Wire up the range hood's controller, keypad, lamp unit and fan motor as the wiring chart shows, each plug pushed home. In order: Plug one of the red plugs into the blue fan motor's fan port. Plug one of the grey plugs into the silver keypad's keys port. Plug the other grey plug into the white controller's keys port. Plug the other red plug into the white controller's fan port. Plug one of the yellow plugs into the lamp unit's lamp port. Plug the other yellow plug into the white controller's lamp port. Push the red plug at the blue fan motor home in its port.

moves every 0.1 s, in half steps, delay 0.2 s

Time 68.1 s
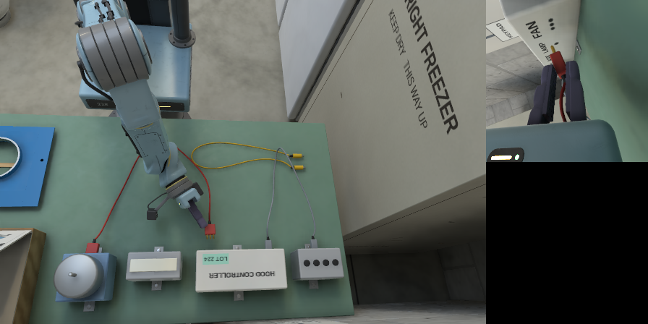C566 R498706291557530423484595526013e459610339

R500500500
hold
hold
hold
R504498492502504499500
R508498487505506496500
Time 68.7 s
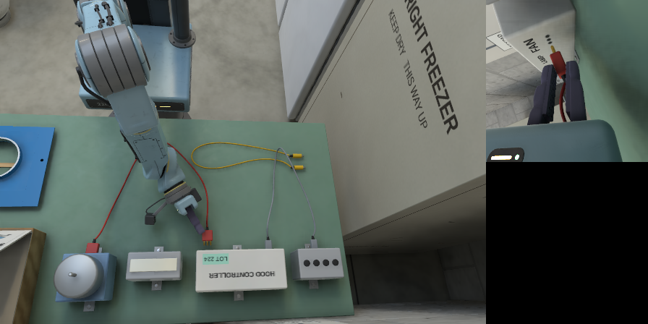C566 R497706289556531423485595527013e459610339

R508498487
R502500489
R500500489
R500500489
R500500489
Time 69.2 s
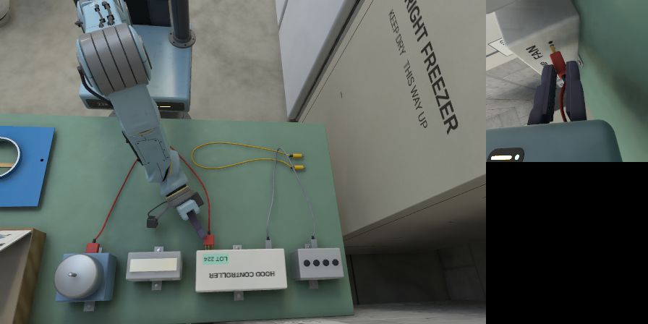C566 R498706286554531422487595529013e460610339

R500502489
R501500491
hold
hold
R501502491
R502502489
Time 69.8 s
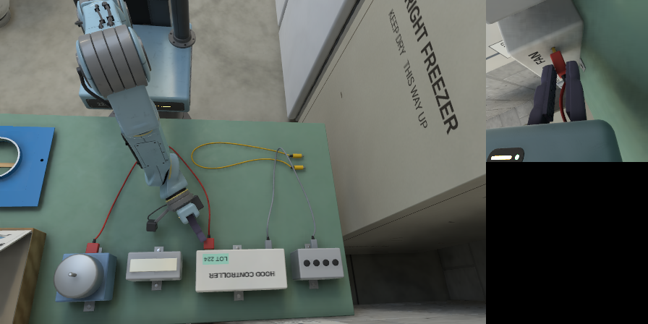C566 R499706285555531422487595529012e459610339

R502502487
R503500484
R502500482
R502502480
hold
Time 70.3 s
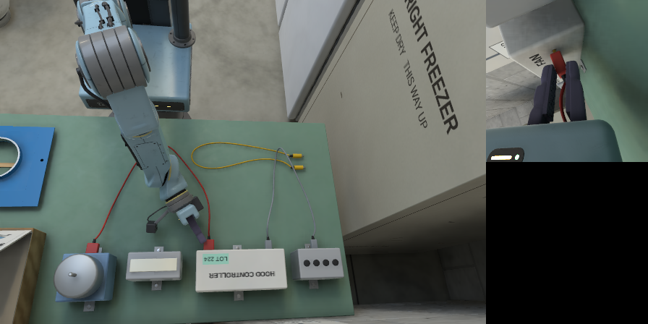C566 R499706284555531423487595529012e459611339

hold
R502500493
R501500497
R500500500
R501500502
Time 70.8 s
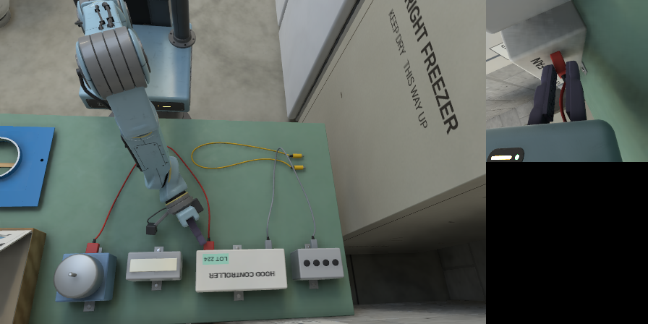C566 R499706283555531422487595529012e459611339

hold
hold
R500500500
R501500497500500500510
R501500497500500500509
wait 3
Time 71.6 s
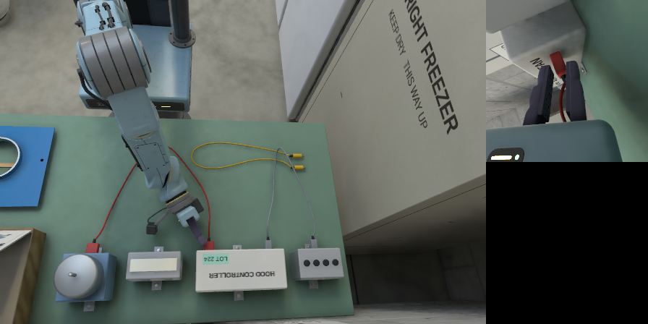C566 R499706283554531422487595529022e460611339

R499500498
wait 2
R494496506
R491492516
R501472527494494506500
R519456531489486512500
R532454536484478516500
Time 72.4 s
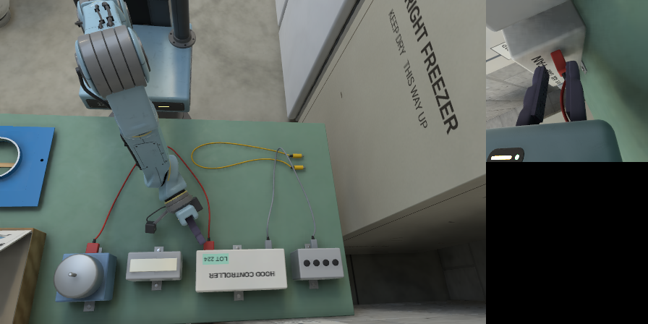C566 R497705285554531422487595529022e459608340

R535466534483474519500
R538474535481474519500
R537478534481474519500
R539482533481472519500
R537486532481474519500
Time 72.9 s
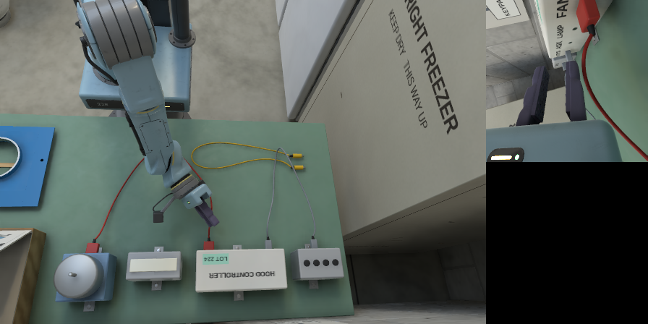C566 R506695294566529430467594509022e464600349

R537488532483474519500
R537488532483472519500
R537488532481472519500
R537490532481474519500
R536492530483474517500
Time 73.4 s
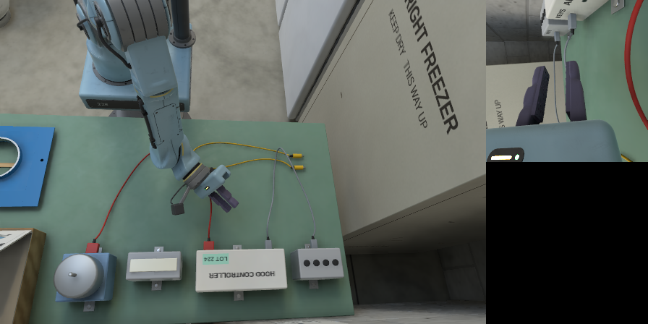C566 R516691303576531444452586482022e469597355

R534492530483472517500
R533492529483472519500
R534492530483472517500
R534494530483472517500
R533496529481472517500
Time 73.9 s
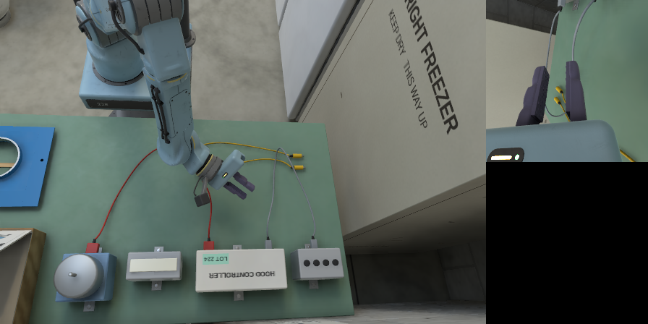C566 R525689310583536457447574458022e472595361

R533496529481472517500
R533496529483472517500
R531496529483472517500
R531498527483472517500
R533500527483472517500
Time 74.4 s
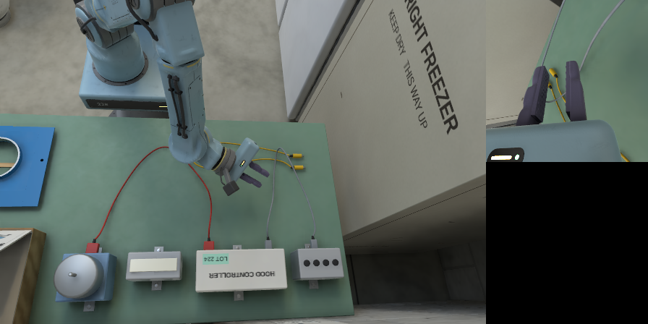C566 R534688319586544474452554431022e477593368

R533500529480472515500
R531500529480472515500
R530500525480472515500
R530502525482472515500
R530504525482472515500
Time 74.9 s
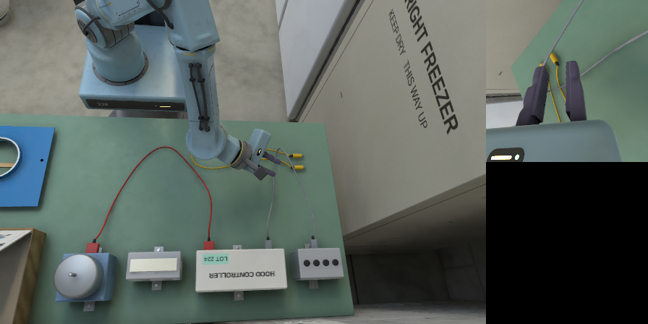C566 R543688327584553488467533412022e482592374

R532504525480472515500
R532506525480472515500
R533510527480472515500
R532514525480474515500
R535520522483476512500
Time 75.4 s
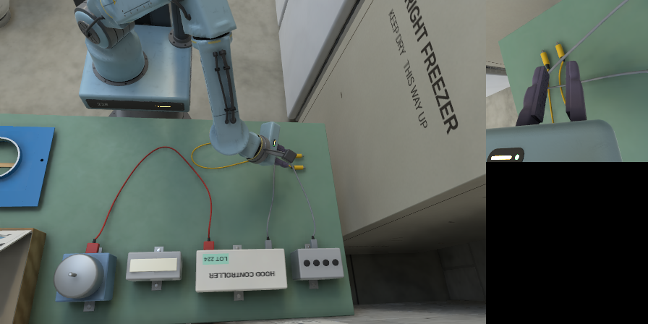C566 R551689333578562499487515402022e486593378

R531524517486480509500
R518518509492490507500
hold
hold
hold
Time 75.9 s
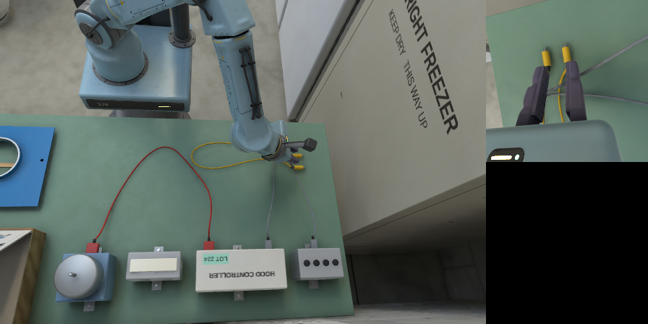C566 R558694338571571504505500400022e493597382

R518512502
R535524503
R537536502500498500500
R523538500
R513544500
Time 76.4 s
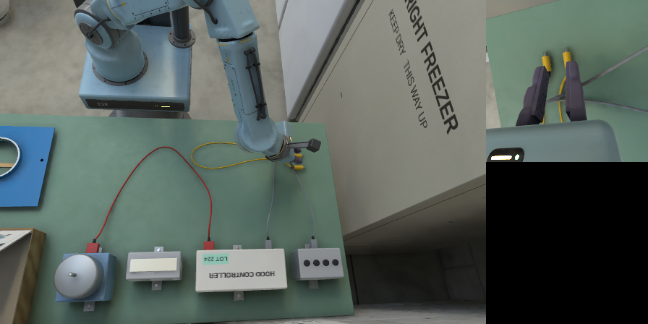C566 R563697338571571504505500400022e497601381

R504548501
R500544500
R500536500
R500528500e515520499
R500520500
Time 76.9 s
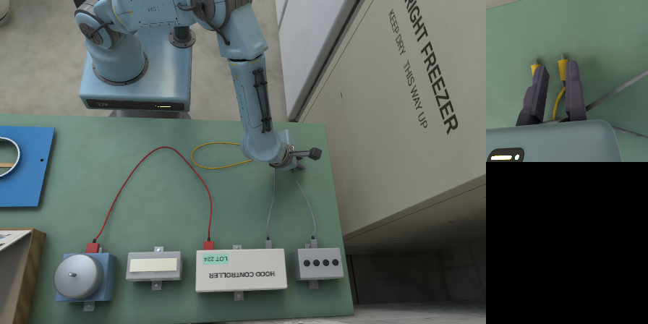C566 R565709338571571504506500400022e502609378

R500516500
R500512500
R500506500
hold
hold
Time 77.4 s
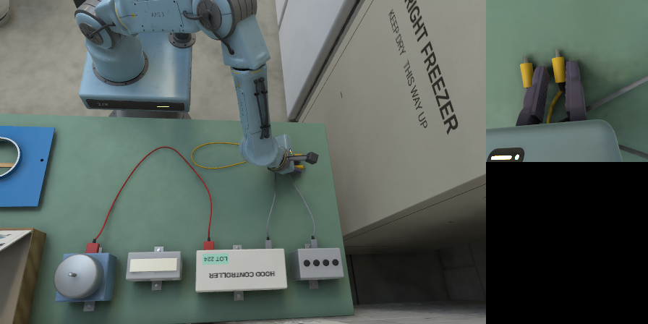C566 R565713338571571504506500400022e503612377

R497500499
R497496499500500500478
hold
hold
hold
hold
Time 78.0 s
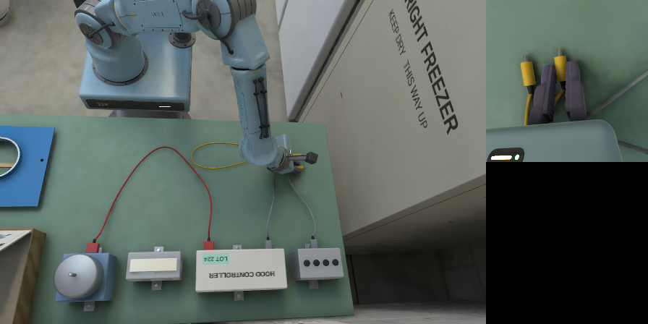C566 R565713338571570504506500400012e503611377

hold
R499478504
R500460513
R496460537500502500500
R493474564502504499500
